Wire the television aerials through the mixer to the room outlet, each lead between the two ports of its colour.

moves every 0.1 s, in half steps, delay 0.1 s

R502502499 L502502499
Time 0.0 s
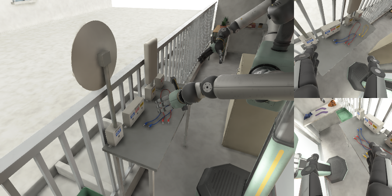C533 R602621543451560437431517570126t500425645i523574647m500574647r477574647e700532566 L525626430482566573594490533126t500576645i523426647m500426647r477426647e603555340

B501502505
B504507518
B509514535
B512520549
B515524559
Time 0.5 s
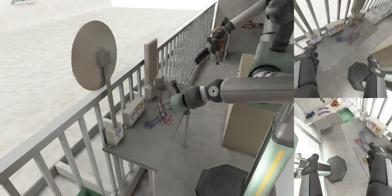C533 R592621537456560434426517565126t500425645i523574647m500574647r477574647e691532567 L524625419476566571591490540126t500576645i523426647m500426647r477426647e606555335

B515526565
B515526565
B514524560
B512520551
L502500502 B508514537
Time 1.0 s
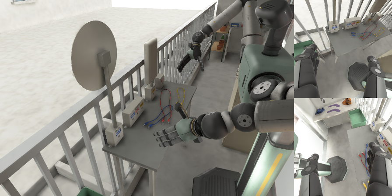C533 R560621510473561425413517546126t500425645i523574647m500574647r477574647e650532563 L521626379461566564580490560126t500576645i523426647m500426647r477426647e621555318

B504507518
hold
hold
hold
hold
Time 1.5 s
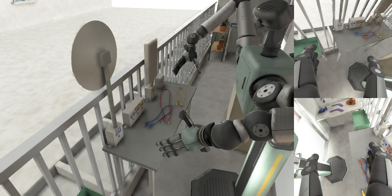C533 R555621504476560424411517542126t500425645i523574647m500574647r477574647e639532560 L523625372458566562577490563126t500576645i523426647m500426647r477426647e627555314

hold
hold
hold
hold
Li500498499r500498499
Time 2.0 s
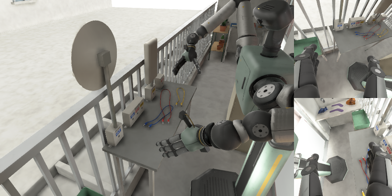C533 R555621504476560424411517542126t500425645i523574647m500574647r477574647e639532560 L522626371458566562577490563126t500576645i523426647m500426647r477426647e627555314

Li500490495r500490495
Li500486493r500486493
Li500480489r500480489
Li500485491r500485491
Li500487491r500487491
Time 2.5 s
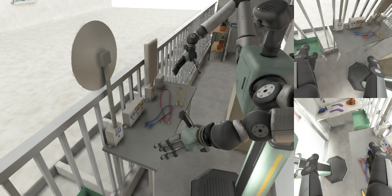C533 R555621504476560424411517542126t500425645i523574647m500574647r477574647e639532560 L522626371458566562577490563126t500576645i523409638m500426647r477409638e627555314

Li500491493r500491493
hold
hold
R504502506 L500504500502498498500t500496500m500504500
R509502516500502500500e520508509 L494510500506494494500t500493500m500508500
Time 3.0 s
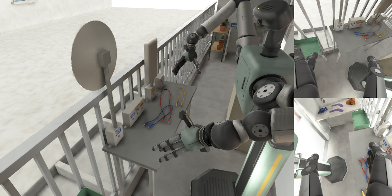C533 R555621504476560424411517542126t500425645i523574647m500574647r477574647e639532560 L522626371458566562577490563126t500576645i523398630m500426647r477398630e627555314

R514502533500506500500e543522522 L486520503511484485500t500490500m500510500
R523500553500508500500e565534529 L478530503519476475500t500489500m500510500
R529502569500510500500e571530521 L472538505526468467500t500491500m500510500
R532502577500512500500e558508497 L466544506530462461500t500492500m500511500
R532502577500512500500e533478472 L462550506532458456500t500494500m500511500
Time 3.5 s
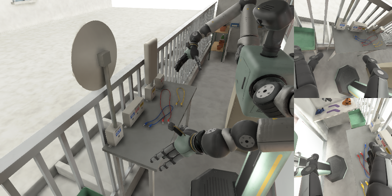C533 R559621515471560425413517547126t500425645i523574647m500574647r477574647e651538565 L517632372459565564561467572105t500563646i523398630m500440647r477398630e620560310

R530502577502512500500e510464459 L460554510532458454500t500494500m500511500
R532502579502512500500e502466462 L461558516532458452500t500494499m500511497
R532502579500512500500e501476472 L465560524530458453500t500493499m500511493
R532502577500512500500e503488484 L469560529526460453500t500492499m500511489
R534504581500514498500e510498494 L470562533526462451500t500491499m500510486
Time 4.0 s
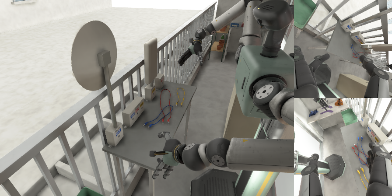C533 R567620536463560429419517557126t500425645i523574647m500574647r477574647e656532557 L507646376461563567510430571079t500554645i523398630m500458644r477398630e604574305

R532502577500512498500e516504501 L470562539526464449500t500491496m500510490
R532502577500512500500e518510505 L472566545523462445500t500490493m500510495
R532504577500512500500 L476568551519462445500t500491490m500511499
R532504579500512500500 L481568557517462445500t500490488m500510500
R530502575500512500500e513514511 L483566563515464445500t500490490m500505500
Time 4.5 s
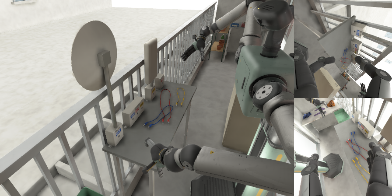C533 R576621559454560435428517567126t500425645i523574647m500574647r477574647e660533557 L498666389469565569445428544045t500539637i523398630m500476631r477398630e587595304

R529502569500512500500e508512510 L485566567513464443500t500491494m500504500
R523502555500510500500e510512510 L489568573509464443500t500493498
R516502537500506500500e510510508 L494566576507462444500t500494500
R509502520e504506504 L498562580503462444500t500494500
Re502502500 L502562586499462442500t500494500
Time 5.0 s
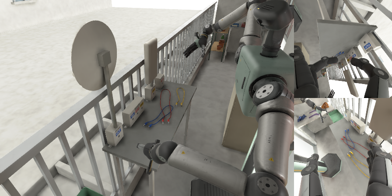C533 R582621574448560439434517573126t500425645i523574647m500574647r477574647e663537560 L495684408482571568407466511028t500527629i523398630m500481631r477398630e570618314

L504554588493460444500t500495500
L508548594489458444500t500499499m500503498
L514536593485456447500t500496498i500502502m500509496r500502502
L516522591482456451500t500498500i500500499m500499500r500500499
L518510589478454455500e435510599
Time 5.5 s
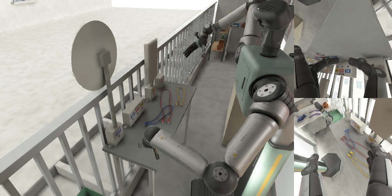C533 R582621575448560439434517573126t500425645i523574647m500574647r477574647e664537560 L497696430496581559403511477020t500522628i523398630m500484629r477398630e552635336

L520502589474452459500i500498498m500495502r500498498e431484601
L520500585470448465500i500498498r500498498e431460601
L518500581467446472500e435448607
L516500577467444482500e443442613
L513500573465442490500e454438620
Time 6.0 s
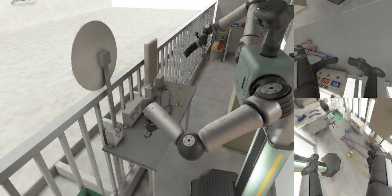C533 R582621575448560439434517573126t500425645i523574647m500574647r477574647e664537560 L501697453504593537433530432022t500521629i523401633m500481630r477401633e534629364

L509500570468440498500i500497498r500497498e466434624
L505498566470438507500e478434629
L501496564473436517500i500496496r500496496e492432631
L499494560477438525500e506434634
L495494560485440531500e520442631
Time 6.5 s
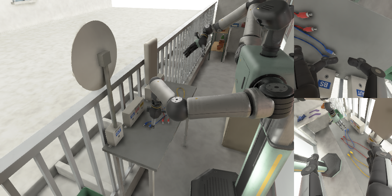C533 R582621575448560439434517573126t500425645i523574647m500574647r477574647e664537560 L502697473486599505488503401022t500520629i523399630m500481630r477399630e526612398

Re502500498 L493496558492444536500e534452627
L493500558496446542500e548462630
L493506554498448544500e564484629
L494522542502462534500e561512603
L497550526503478522500e547544566
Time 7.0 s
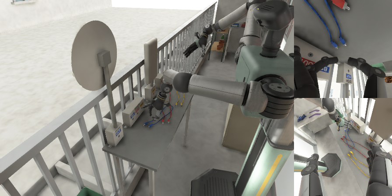C533 R582621575448560439434517573126t500425645i523574647m500574647r477574647e664537560 L498696488455588484536502407022t500520629i523397629m500481630r477397629e537601433

L498560508500488510500e532558533
L500550500500496504500e519542515
L502528498
hold
hold
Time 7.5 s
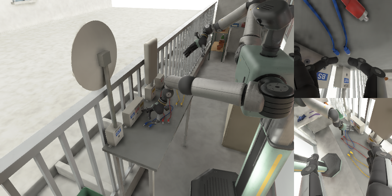C533 R582621575448560439434517573126t500425645i523574647m500574647r477574647e664537560 L497707490450584481543505410022t500520629i523397629m500481630r477397629e545611443

hold
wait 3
R504500496
L502502496
hold
R502500496
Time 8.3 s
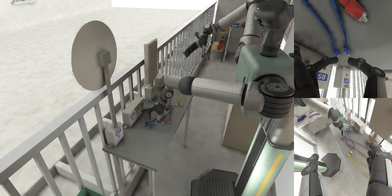C533 R582621575448560439434517573126t500425645i523574647m500574647r477574647e664537560 L497707490450584481543505410022t500520629i523397629m500481630r477397629e544611442

hold
hold
Le498510494
Le495522488
Le495530484
Le497532486
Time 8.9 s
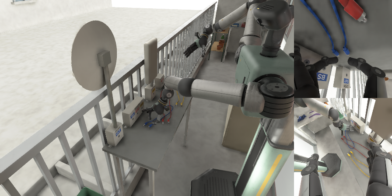C533 R582621575448560439434517573126t500425645i523574647m500574647r477574647e664537560 L497707490450584481543505410022t500520629i523397629m500481630r477397629e544613441

Le499532488
L500500498500500500500e499532484
Le501532486
L500504496500498500500e504528490
L500506494500496500500
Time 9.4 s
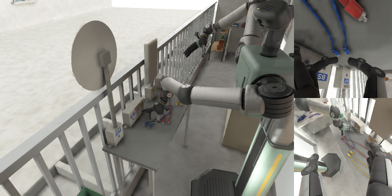C533 R582621575448560439434517573126t500425645i523574647m500574647r477574647e664537560 L497707490450585481543505410022t500520629i523397629m500481630r477397629e543622437

L500512492500492500500
L495518488500484500500
L495524486500482500500
L495530488500486500500
L500534492500492500500
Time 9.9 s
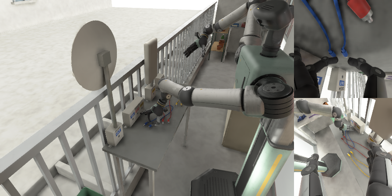C533 R582621575448560439434517573126t500425645i523574647m500574647r477574647e664537560 L496711488453585476552505415022t500520629i523397629m500481630r477397629e547625440

L500530496
L502520498
L502512498i500501502
L502510498500500500500
Lt500501501
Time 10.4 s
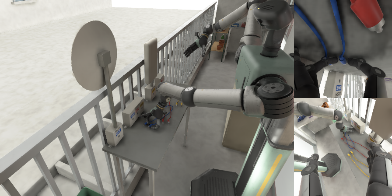C533 R582621574448560439434517573126t500425645i523574647m500574647r477574647e664537560 L495716487453585475555506417021t500520628i523395627m500481630r477397629e549627442

Li500501500
hold
Lt500499501i500502502m500502500
Lt500496501i500501501m500505500
hold
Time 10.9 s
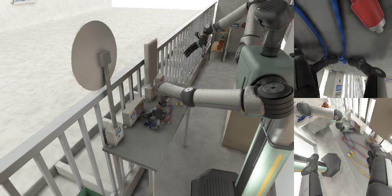C533 R582621574448560439434517573126t500425645i523574647m500574647r477574647e664537560 L495716487453584475555506417022t500521628i523397628m500481630r477397629e549627441

Lt500496501m500505500
Lt500497501m500505500
Lt500497501m500505500
Lt500501501m500501500
Lt500492496i500503502m500514491r500503503
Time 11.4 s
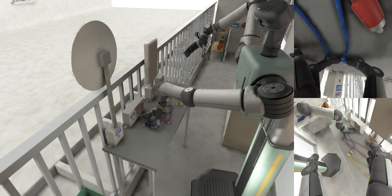C533 R582621574448560439434517573126t500425645i523574647m500574647r477574647e664537560 L495716487453584475555506417011t500517628i523396628m500488631r477397629e549627441

Lt500484490i500505505m500526480r500505504
Lt500478485i500509507m500531472r500506505
Li500509508r500506505
Lt500477484i500507506m500531473r500506505
Li500506505r500507505
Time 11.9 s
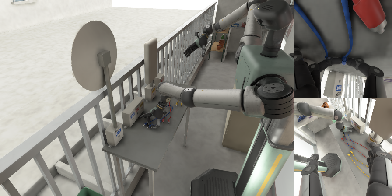C533 R582621575448560439434517573126t500425645i523574647m500574647r477574647e664537560 L495716488453585475555507417008t500516628i523397629m500490629r477403634e549627441

Li500507506r500507505
Lm500532472r500507504
L502508494i500506505r500507504
L506498494i500507506r500507504
L510484492r500507504
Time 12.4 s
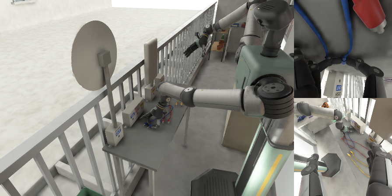C533 R582621575448560439434517573126t500425645i523574647m500574647r477574647e664537560 L495716488453585475555507417008t500516629i523397629m500490630r477413641e549627441

L510472492
L510464494500502500500t500479484i500506505m500531473r500504502e482458499
L510464490t500482487i500506505m500527478r500504502e476436497
L501458476500510500500t500485489i500507505m500523483r500505502e461440474
L490452460502520500500t500486490i500507505m500522484e441448429
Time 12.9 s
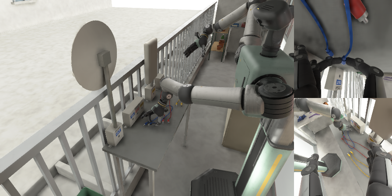C533 R582621575448560439434517573126t500425645i523574647m500574647r477574647e664537560 L498709486453585476554507416008t500515629i523406637m500490630r477421645e544620439

L477444447506530500500t500488492m500519487
L463444436510542500500t500486490m500522484
L451448428512552499500t500483489i500501500m500525481r500499499
L442466427512556499500t500481487i500499499m500527478
L436486425512558501500t500479485m500530474e482474325
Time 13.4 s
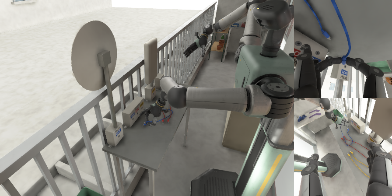C533 R582621575448560439434517573126t500425645i523574647m500574647r477574647e664537560 L491695473449586497525512404008t500516629i523413641m500490630r477424646e527606408

L436510425512558501500t500478482m500532470e500486336
L438528425512556499500r500499500e513500351
L441546429512554499500e521514385
L443556439512550501500
L448546462510538502500
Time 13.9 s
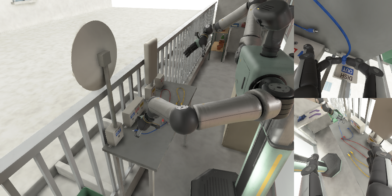C533 R582621574448560439434517573126t500425645i523574647m500574647r477574647e664537560 L476697455455585528480521404008t500515629i523416643m500490630r477423645e527604368

L451532484506524502500
L460518504504514500500t500479484m500530473
L471510511502506500500t500482487i500498498m500527478r500504501
L476504511t500485490i500499500m500523483r500506502
L484502507t500489493m500518488
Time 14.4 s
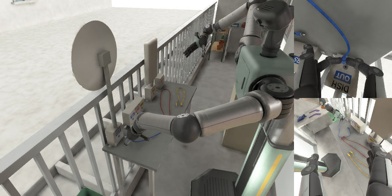C533 R582621575448560439434517573126t500425645i523574647m500574647r477574647e664537560 L463706450464583544455526414008t500515629i523416643m500490630r477423646e528609366

L492500502i500496498m500517489r500500501
Lr500497499
hold
Li500498499r500497499
hold
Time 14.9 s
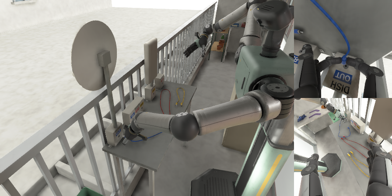C533 R582621574448560439434517573126t500425645i523574647m500574647r477574647e664537560 L461706451464582544455526414008t500516629i523415642m500490630r477425646e527610369

hold
L494502496
L486504495500502498500
L484504497
L484504501498502498500
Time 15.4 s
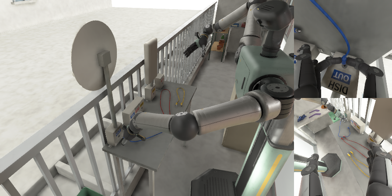C533 R582621574448560439434517573126t500425645i523574647m500574647r477574647e664537560 L459706451465583544455526415008t500516629i523412641m500490630r477423646e527610370

L486502503
L490500502
hold
L500502498
hold
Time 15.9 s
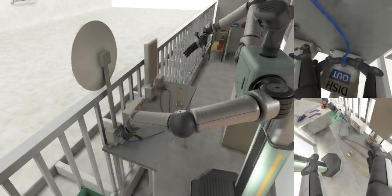C533 R582621574448560439434517573126t500425645i523574647m500574647r477574647e664537560 L456707452466583543455526415008t500516629i523412641m500490630r477423646e526610373

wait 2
L500500500
L498500500
L498500500
L498502500
L496502500
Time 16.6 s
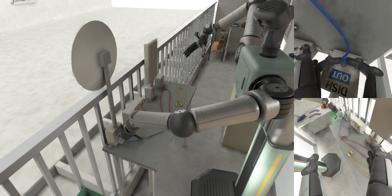C533 R582621575448560439434517573126t500425645i523574647m500574647r477574647e664537560 L455707452466583543455526415008t500516629i523412641m500490630r477423646e526610374

L496500502
L496500502
L494500502t500488492i500499499m500519487r500499499
L492498502t500486491m500522484
L490498504t500483489m500525481
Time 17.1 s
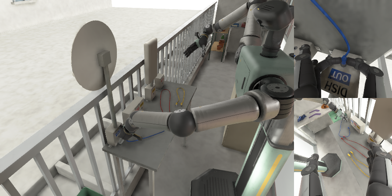C533 R582621574448560439434517573126t500425645i523574647m500574647r477574647e664537560 L454707452466584543455526415008t500516629i523412641m500490630r477423646e526611375

Lt500481487i500503501m500527478
Lt500479485i500504502m500530474
Lt500478483i500505503m500532470
Li500506503r500501500
hold
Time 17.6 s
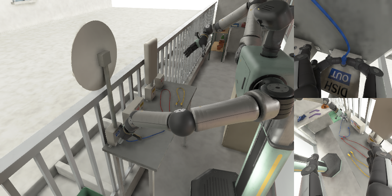C533 R582621574448560439434517573126t500425645i523574647m500574647r477574647e664537560 L454707452466584543455526415008t500516629i523416642m500490630r477422645e526611376

L492498502i500503501
L488496505i500503501
L486496507
L482496507
L480496509
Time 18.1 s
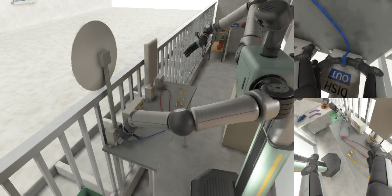C533 R582621574448560439434517573126t500425645i523574647m500574647r477574647e664537560 L453707452466584543455525415008t500515629i523422645m500490630r477423645e526611376

L480496509502500502500
hold
Lt500478483m500532471
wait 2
L492498502t500488493m500519488
L498500500t500501500m500501500
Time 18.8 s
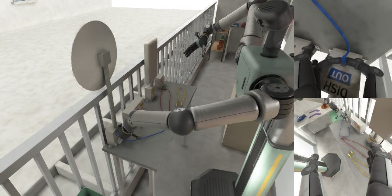C533 R582621574448560439434517573126t500425645i523574647m500574647r477574647e664537560 L452707453466584543455526415008t500515629i523422645m500490630r477423645e526612378

L500500500
L500500500t500501500m500499500
L502502498t500501500m500499500
L504502498t500501500i500498499m500498500r500498499
L508502496t500505500i500497499m500494500r500497499
